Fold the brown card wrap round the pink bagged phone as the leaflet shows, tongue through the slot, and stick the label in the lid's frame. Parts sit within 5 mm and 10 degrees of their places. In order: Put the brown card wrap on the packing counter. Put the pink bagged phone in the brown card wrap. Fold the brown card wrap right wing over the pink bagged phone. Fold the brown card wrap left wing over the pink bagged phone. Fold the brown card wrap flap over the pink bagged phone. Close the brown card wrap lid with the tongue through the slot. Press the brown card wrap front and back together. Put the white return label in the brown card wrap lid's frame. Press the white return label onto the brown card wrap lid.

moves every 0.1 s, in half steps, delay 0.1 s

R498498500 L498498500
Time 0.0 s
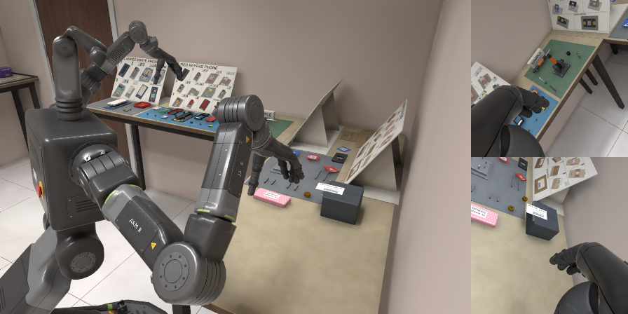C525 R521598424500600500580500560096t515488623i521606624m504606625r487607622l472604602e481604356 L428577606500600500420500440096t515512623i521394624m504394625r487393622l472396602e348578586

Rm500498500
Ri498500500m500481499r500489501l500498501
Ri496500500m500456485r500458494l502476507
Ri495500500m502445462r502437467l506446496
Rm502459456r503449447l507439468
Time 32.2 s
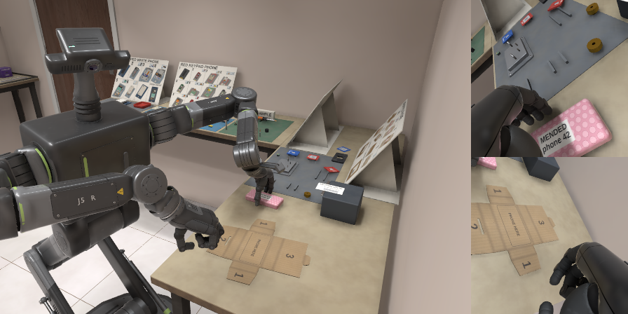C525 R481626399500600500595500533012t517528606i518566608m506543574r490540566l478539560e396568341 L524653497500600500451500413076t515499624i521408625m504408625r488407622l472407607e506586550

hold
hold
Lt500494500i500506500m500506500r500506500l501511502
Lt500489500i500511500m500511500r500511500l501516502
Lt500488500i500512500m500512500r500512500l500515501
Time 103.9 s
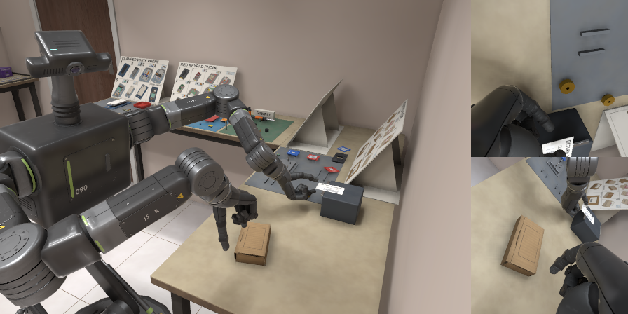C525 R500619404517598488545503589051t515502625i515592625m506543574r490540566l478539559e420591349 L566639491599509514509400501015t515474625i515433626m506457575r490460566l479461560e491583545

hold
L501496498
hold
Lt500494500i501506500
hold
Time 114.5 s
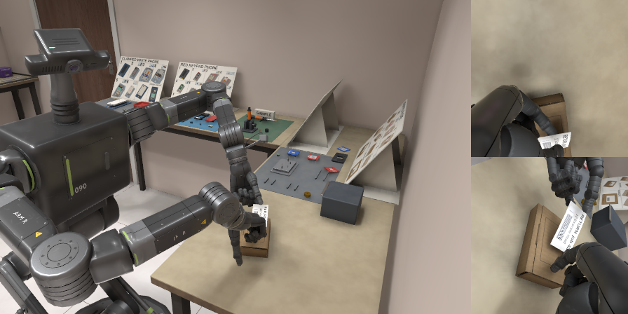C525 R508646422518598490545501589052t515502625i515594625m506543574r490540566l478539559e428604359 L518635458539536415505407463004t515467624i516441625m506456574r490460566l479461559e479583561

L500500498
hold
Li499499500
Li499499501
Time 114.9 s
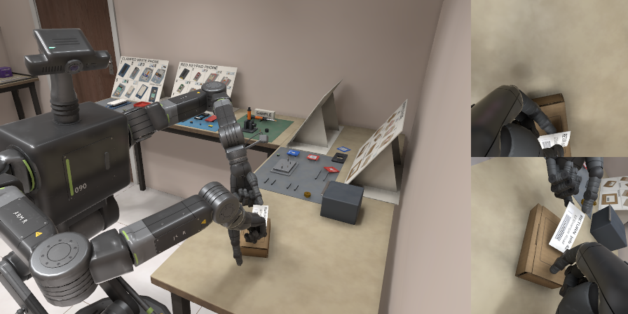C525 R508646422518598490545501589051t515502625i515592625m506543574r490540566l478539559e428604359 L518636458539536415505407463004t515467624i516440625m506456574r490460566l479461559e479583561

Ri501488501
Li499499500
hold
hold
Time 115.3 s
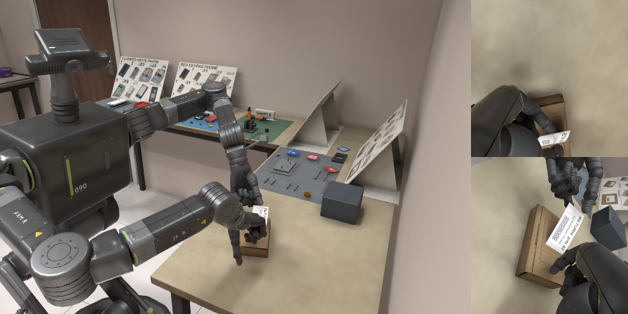C525 R508646422518598490545501589050t515502625i515591625m506543574r490540566l478539559e428604359 L518636458539536415505407463005t515467624i515439626m506456574r490460566l479461559e479583561

hold
hold
Ri502490501
hold
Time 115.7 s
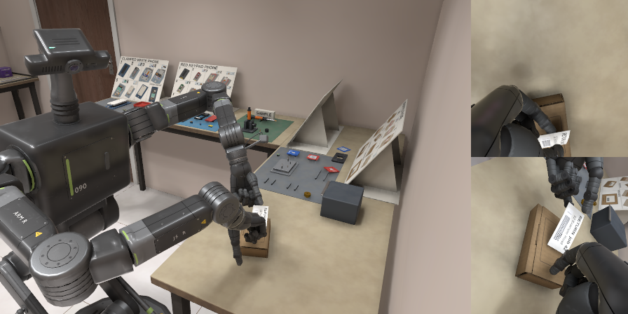C525 R508646422518598490545501589050t515502625i515591625m506543574r490540566l478539559e428604359 L518636458539536415505407463005t515467624i515439625m506456574r490460566l479461559e479583561

hold
hold
R497502497499500502500i502491501 L498496499
R498494499498500500500 L498494499
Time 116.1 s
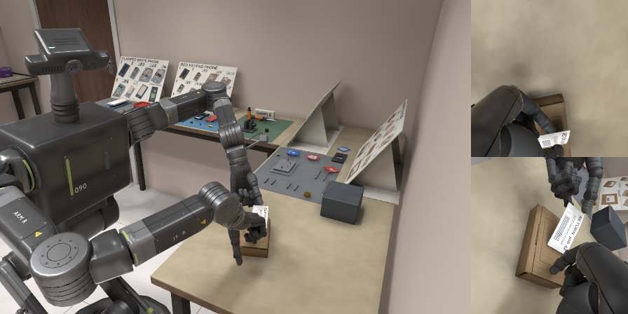C525 R508646422518598490545501589050t515502625i515591626m506543574r490540566l478539559e428604359 L518636458539536415505407463005t515467624i515439625m506456574r490460566l479461559e479583561

R499482494496494501500i502493500 L498492499i500501500
R502470489495490503500i501497500 L497492497
R502462489497492503500i499506500 L492494485501498504500
R498466490i498509500 L487496472501494506500
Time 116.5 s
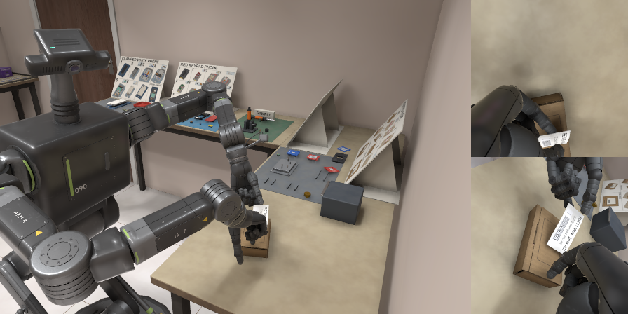C525 R508643420517598489541503591046t515502625i517583626m506543574r490540566l478539559e429602360 L518635457539536415505407463005t515467624i515439625m506456574r490460566l479461559e480582560

R496476493 L484500467502494508500
Ri499504499 L484502469501494506500e521478468
L492500481501496504500i500499500
hold
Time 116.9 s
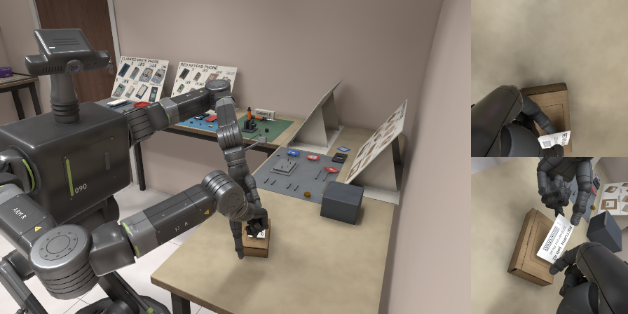C525 R508639419517598489540503591051t515502625i515591626m506543574r490540566l478539559e429601360 L516635451541539417511408463005t515467624i515439625m506456574r490460566l479461559e484578554

hold
hold
hold
hold
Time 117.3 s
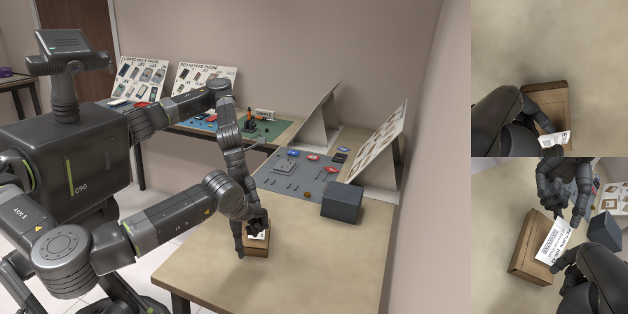C525 R508639420517598489540504591051t515502625i515592625m506543574r490540566l478539559e429600360 L516635451541539417512408463005t515467624i516439625m506456574r490460566l479461559e484578554

hold
hold
R498498499 L496506499i499500500
L496512501504498499500
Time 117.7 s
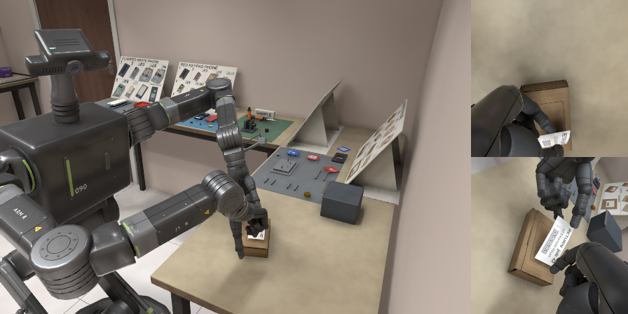C525 R508639419517598489540504591051t515502625i515592625m506543574r490540566l478539559e429600360 L516635451541539417512408463005t515467624i516439625m506456574r490460566l479461559e484578554

R498498500 L496516501512498497500
R499498502 L499514502519500495500
R499500504 L499514502524500497500
R499500506 L498512500526500496500
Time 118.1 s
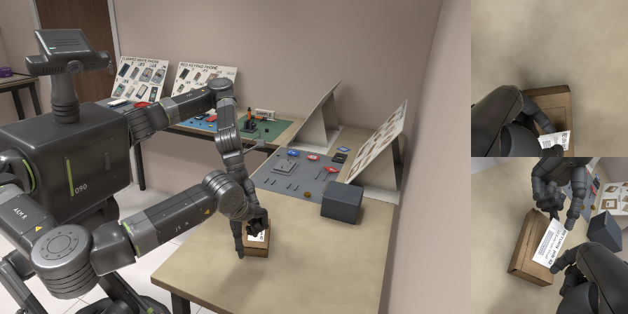C525 R509639420517598489540503591051t515502625i515592625m506543574r490540566l478539559e429601360 L516639452542545421510412454005t515467624i515439626m506456574r490460566l479461559e487576549

R497500507 L496512499526500496500
R497500507 L497512497524500497500
R497500507 L497510497522500497500
R497500507 L497506497520500497500
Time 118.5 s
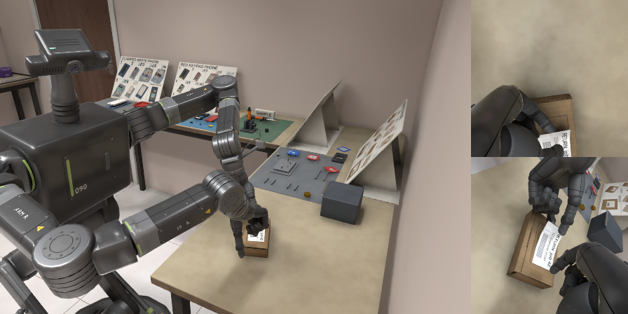C525 R509640421517598489541504591051t515502625i515592625m506543574r490540566l478539559e429601361 L516642452543557430508420440005t515467624i515439626m506456574r490460566l479461559e491572541

R499500504 L497502497514500499500
R499498502
hold
hold
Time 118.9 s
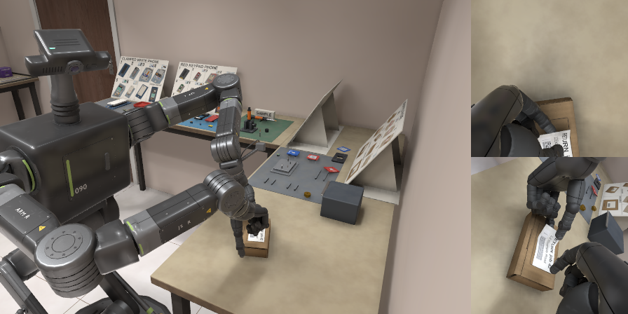C525 R509640422517598489540504591051t515502625i515592625m506543574r490540566l478539559e430601361 L516643452543562435508425434005t515467624i515439626m506456574r490460566l479461559e492571537

hold
hold
R498504511 L496496501
R501512522
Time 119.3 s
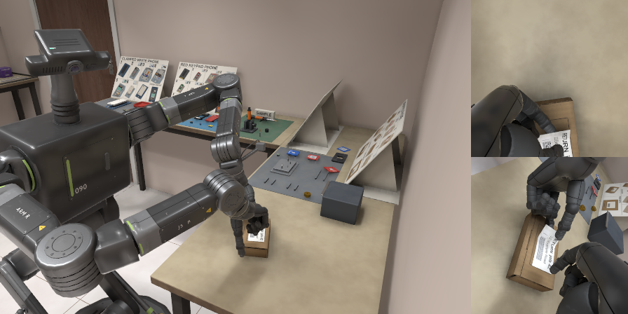C525 R509640422517598489541503591051t515502625i515592625m506543574r490540566l478539559e430601362 L516643452543562435508425434005t515467624i515439626m506456574r490460566l479461559e492571537

R500518527
R501516520500500498500 L496498501
R498508511
hold
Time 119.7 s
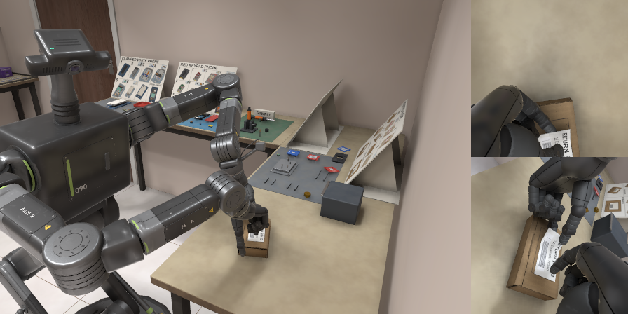C525 R510643427517598489540504591051t515502625i515592625m506543574r490540566l478539559e431603364 L515643452543562435508425434005t515467624i515439626m506456574r490460566l479461559e492571537

hold
R498498499
hold
R498502500
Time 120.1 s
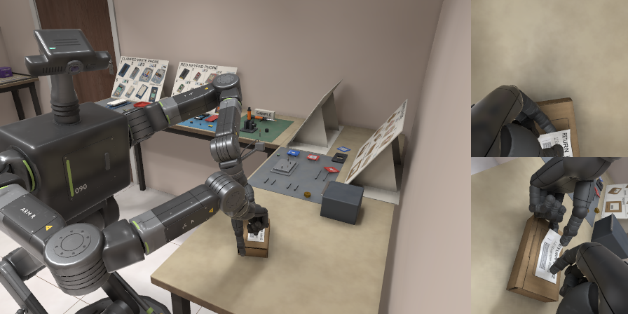C525 R510643427517598489540503591051t515502625i515592625m506543574r490540566l478539559e431603364 L515643452543562435508425434005t515467624i515439626m506456574r490460566l479461559e492571537

R498510500
R498516499
R497516495
R496512493
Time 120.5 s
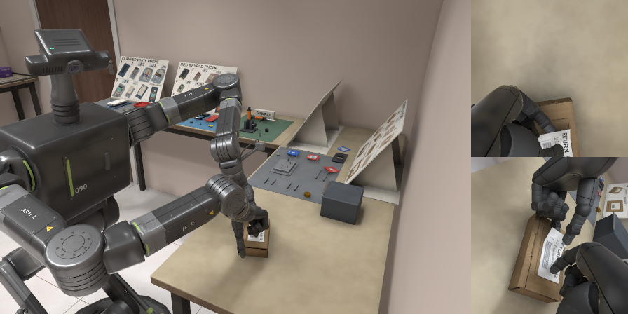C525 R510646427517598489540503591051t515502625i515592625m506543574r490540566l478539559e431604364 L515643452543562435508425434005t515467624i515439626m506456574r490460566l479461559e492571537

R498512492
R499506496
R500494502i501498501e505486505 Li500500499
R500488510500500500500i501497501
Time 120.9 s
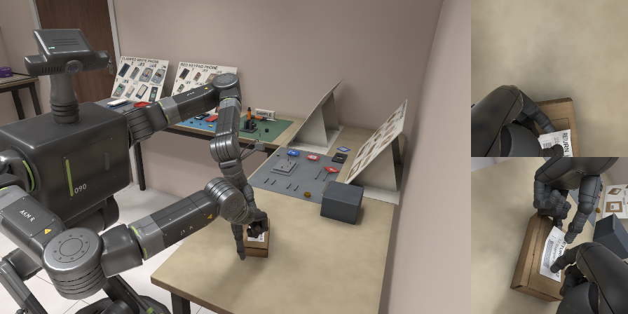C525 R509646427518598490540502592052t515502625i515594625m506543574r490540566l478539559e431604364 L515643452543562435508425434005t515467624i515439625m506456574r490460566l479461559e492571537

R501486522504500499500
R500492527507498496500i500499500
R499502523507498496500 Li500500501
R499512513505498497500
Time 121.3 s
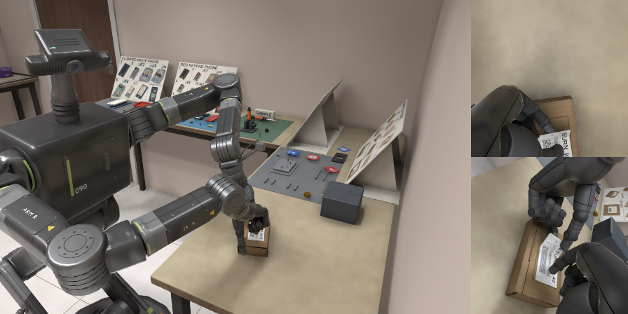C525 R510645431519598493539499592050t515502625i515591626m506543574r490540566l478539559e432605365 L515643452543562435508425434005t515467624i516439625m506456574r490460566l479461559e492571537

R499516502i500501500
R497516495502500500500
R496518491
R496520491
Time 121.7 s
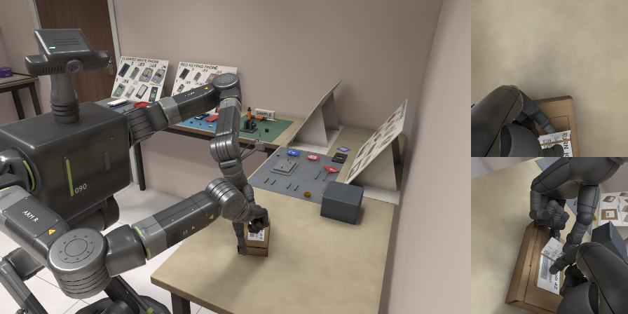C525 R510647432521598496539495592051t515502625i515593626m506543574r490540566l478539559e431607365 L515643452543562435508425434005t515467624i516439626m506456574r490460566l479461559e492571537

R498518492i500499500 Li499500500
hold
Ri501497500
Ri501496500 Li499499500
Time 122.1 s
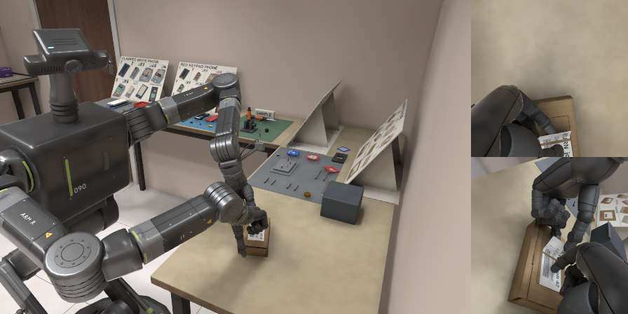C525 R510647431521598498538494592052t515502625i514595625m506543574r490540566l478539559e430608364 L515643452543562435508425434004t515467624i515440626m506456574r490460566l479461559e492571537

L498498500
Ri501495501 L499498502506500499500
L499500504512500497500
Ri501494501 L499500504516500496500
